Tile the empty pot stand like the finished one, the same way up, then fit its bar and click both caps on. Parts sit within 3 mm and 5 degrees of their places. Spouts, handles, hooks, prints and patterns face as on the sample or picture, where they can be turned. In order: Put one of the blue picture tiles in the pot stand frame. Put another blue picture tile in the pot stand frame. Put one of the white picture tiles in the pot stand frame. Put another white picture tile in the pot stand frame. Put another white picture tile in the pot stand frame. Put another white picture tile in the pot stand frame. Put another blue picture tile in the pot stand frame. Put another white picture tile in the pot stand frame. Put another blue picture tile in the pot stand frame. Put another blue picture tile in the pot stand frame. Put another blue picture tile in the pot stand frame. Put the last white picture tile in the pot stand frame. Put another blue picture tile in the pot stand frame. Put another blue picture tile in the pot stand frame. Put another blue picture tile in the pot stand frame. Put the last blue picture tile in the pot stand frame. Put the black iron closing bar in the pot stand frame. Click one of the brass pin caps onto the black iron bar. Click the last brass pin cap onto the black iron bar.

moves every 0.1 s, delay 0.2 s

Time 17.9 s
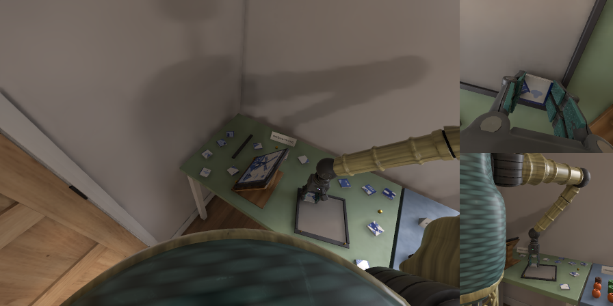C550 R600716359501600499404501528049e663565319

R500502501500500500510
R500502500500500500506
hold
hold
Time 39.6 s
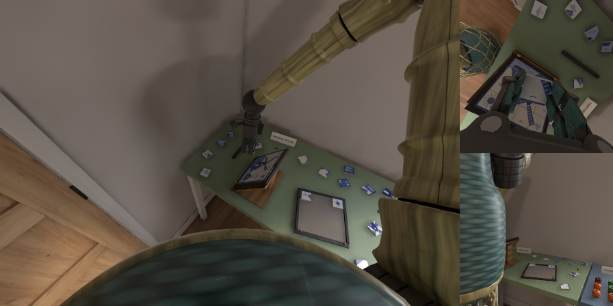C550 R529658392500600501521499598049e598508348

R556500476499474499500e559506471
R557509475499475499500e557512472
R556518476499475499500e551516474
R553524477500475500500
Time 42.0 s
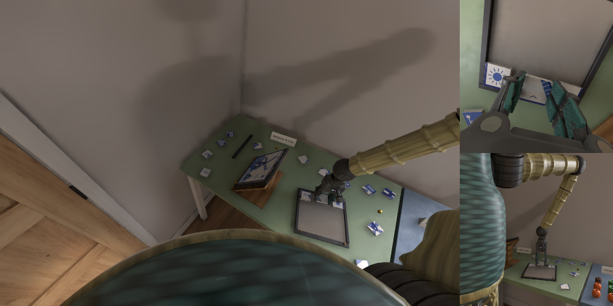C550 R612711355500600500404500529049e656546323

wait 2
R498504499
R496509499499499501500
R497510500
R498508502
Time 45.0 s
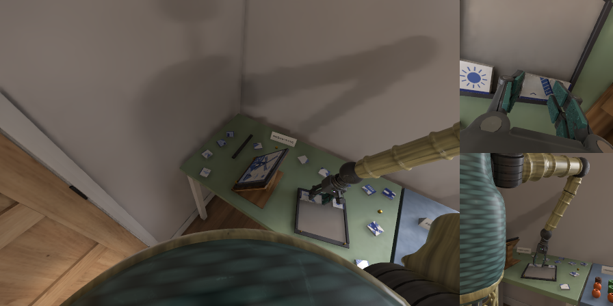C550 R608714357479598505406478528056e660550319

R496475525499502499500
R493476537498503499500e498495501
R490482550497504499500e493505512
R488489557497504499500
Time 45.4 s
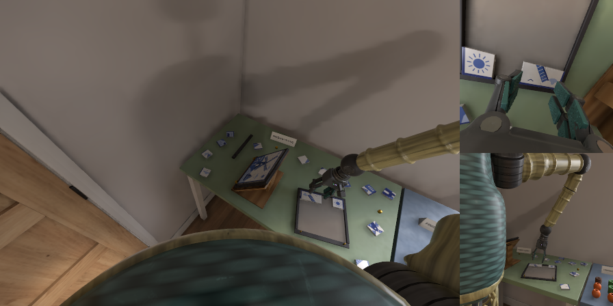C550 R607706363479598505407479530062e660545317

R483494560497504499500
R477497559497505499500
R469498556498505500500
R463499552498505500500
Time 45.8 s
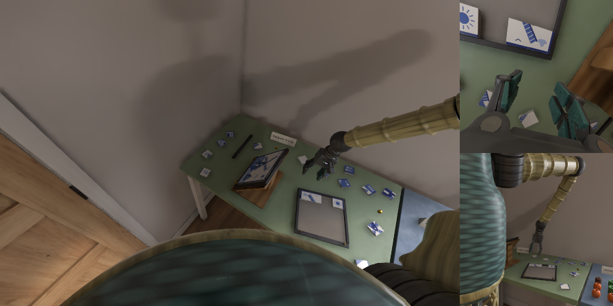C550 R603701387481598501408482536062e654548326

R458500548498505499500
R452500544498505499500
R447500541498505499500e456511535
R446499538498504499500
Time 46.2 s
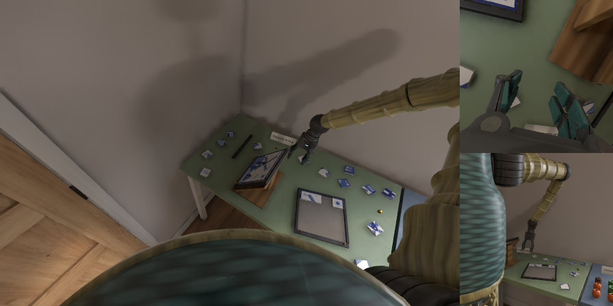C550 R586701412483598497412485544062e633553348

R445499536497504500500
R445499535497505500500
R445500532498505499500
R443500529498504499500
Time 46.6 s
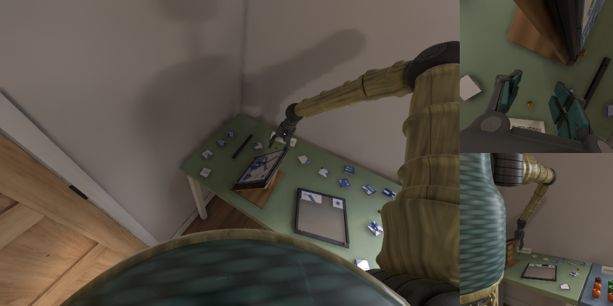C550 R564700429483598493415489551062e613559362

R441499524498504500500
R439499518497505500500
R438500510497505500500
R436500503498504500500e458510511
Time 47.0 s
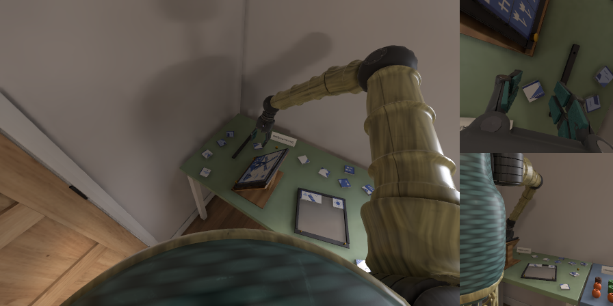C550 R539700441484598490418492557062e592565371

R437500494498504500500
R438499489497505500500
R437499485497505500500
R437500484497504500500
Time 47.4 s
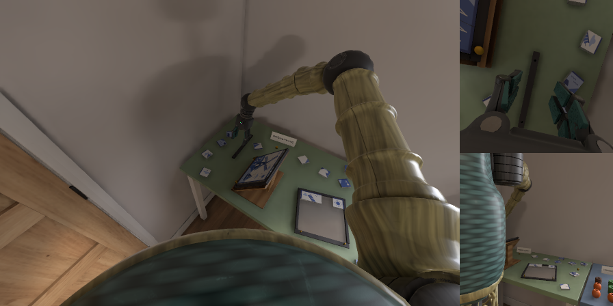C550 R512701442483598487422495563062e573568375

R439502483497504501500
R442505483497504501500
R449510484498503501500
R457513487498502500500
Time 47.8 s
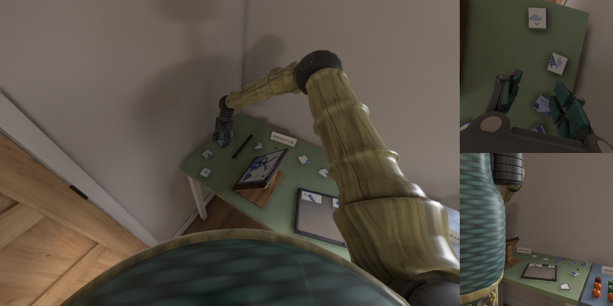C550 R486701436482597483426498568062e556570376

R470515491499502500500
R482515494499502501500
R493511498
R498507500
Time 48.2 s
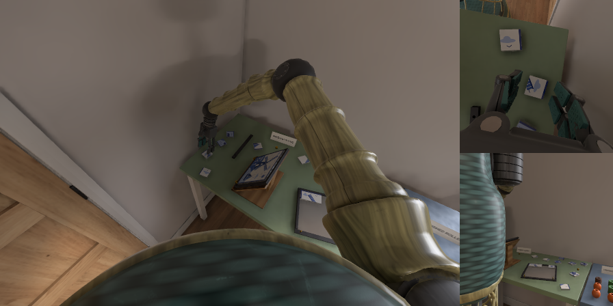C550 R470706431482597481429500570062e546575376

R499503500
hold
hold
hold
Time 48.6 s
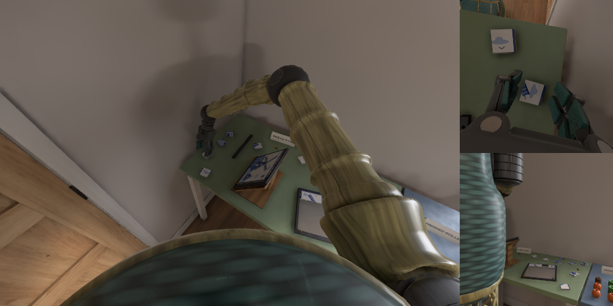C550 R468710430481596481429500571062e544578376

hold
hold
hold
R503507503
R506515506501500499500
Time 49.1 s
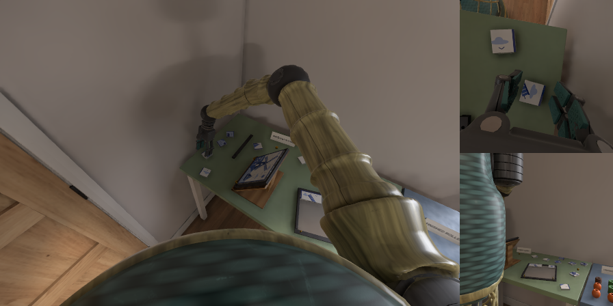C550 R468710431481596481429500571062e544578376

R504519505
R501517502500500499482
R500510499
R501503499
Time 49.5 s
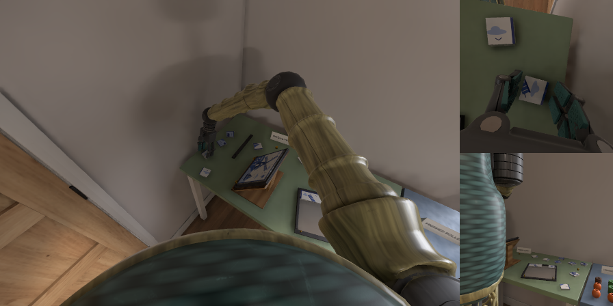C550 R470717432482597481429501571059e542584376

hold
hold
R500501499500500500494
hold
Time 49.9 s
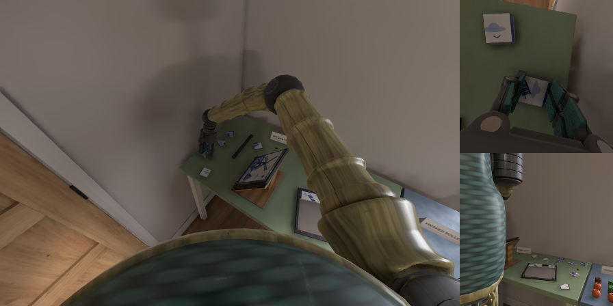C550 R470717432482597481429501571049e542585376

R500500499
R500497500
R500492500
R502482499e511484502
R506472497500501500500
R512461494500503501500
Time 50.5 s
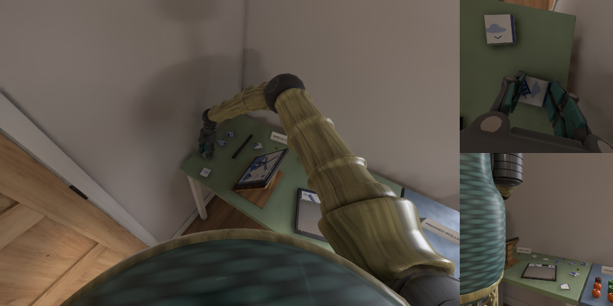C550 R470715432482597481429501571049e544581376

R519454490499504501500
R527451486499506501500
R534452483499507500500
R541454480498509500500
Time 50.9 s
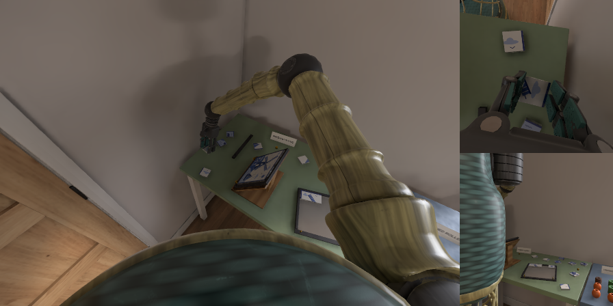C550 R476698429480597483433499574049e556562376

R544457478498510501500
R546459477498510501500
R547459476498509501500
R548461476498510500500
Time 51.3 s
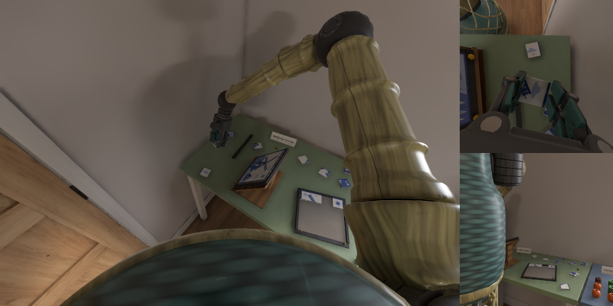C550 R491682421477596485442499582049e570545372

R549463475498510500500
R550466474498510501500
R552470474499510501500
R555476473499510501500
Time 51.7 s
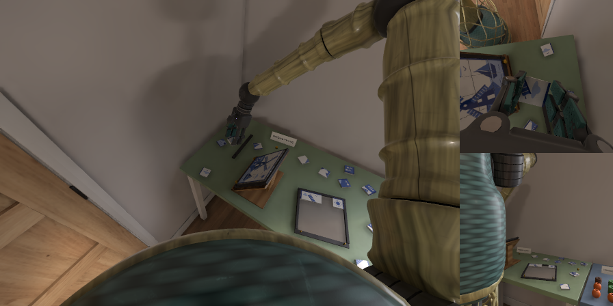C550 R511665410474596487455499589049e590526361

R556482472498510500500e550480464
R557489471498511500500e549485463
R558496470499511501500e546488463
R559503470499510501500e543493464
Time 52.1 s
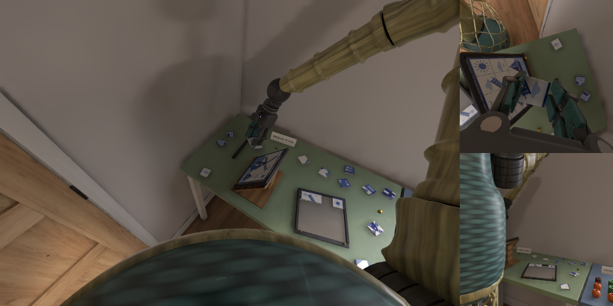C550 R537654397469595491471500596049e616512342

R558509471499510500500e540498466
R556517471499510500500e538503469
R555523472499510500500
R553528473499511500500
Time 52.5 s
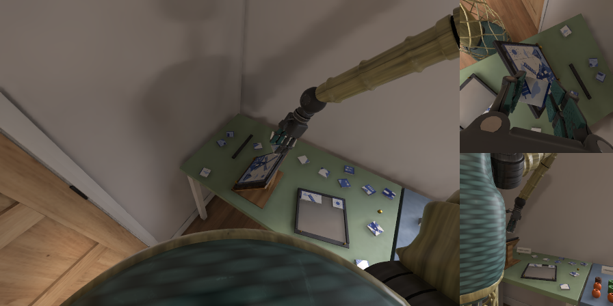C550 R561656384466594496486500599049e635511326

R551533474500511501500
R550536475500510501500
R549538475500510500500
R547538475500510500500
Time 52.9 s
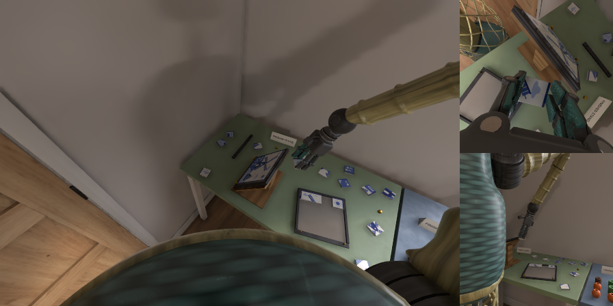C550 R583669372463593501502500600049e650519315

R546539475500510500500
R546540476500510500500
R544540477500509500500
R537538480500508500500
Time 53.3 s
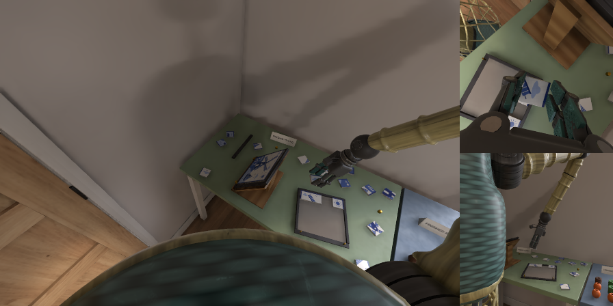C550 R600683362462593505515500599049e659528308

R530536483500507500500
R521530488500505500500
R512522493
R505513497500501499500
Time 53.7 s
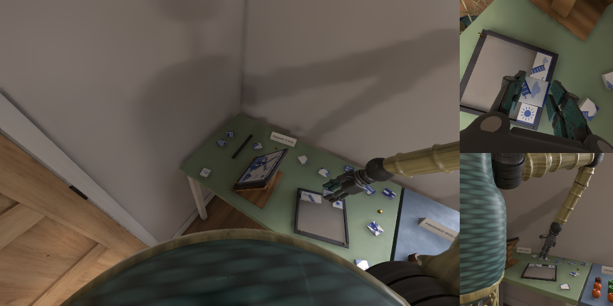C550 R617702353462592510528501596049e670545298

R500507498
R498502500
hold
hold
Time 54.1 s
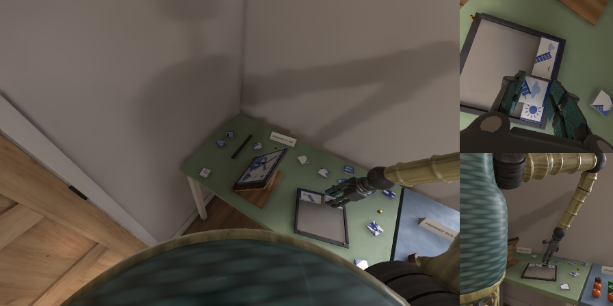C550 R619708351463592511529501596049e670547299

hold
hold
hold
R500501500
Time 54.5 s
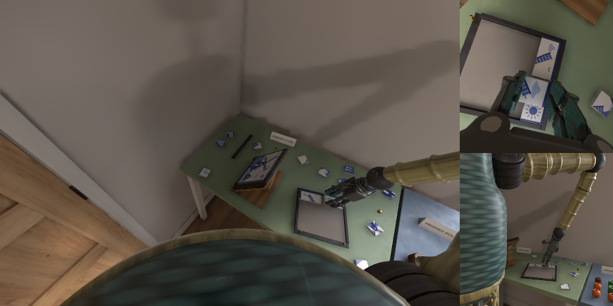C550 R619708352463592511529501596049e670547299

R501501500
hold
hold
hold
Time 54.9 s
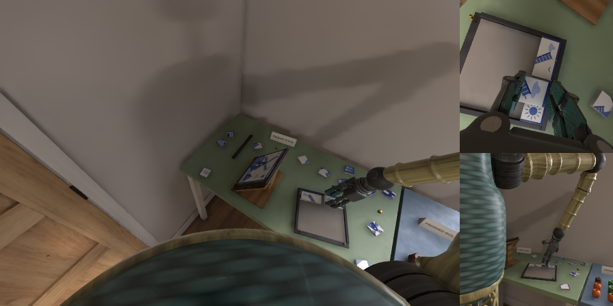C550 R619708352463592511529501596049e671548298

hold
hold
hold
hold
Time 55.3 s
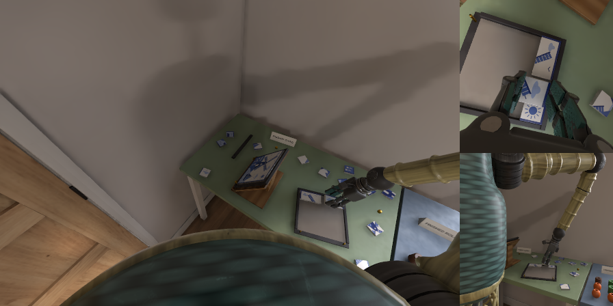C550 R619708352463592511529501596049e671548299

R495505499501500501500
R491509497
R493509497501500501500
R498507499
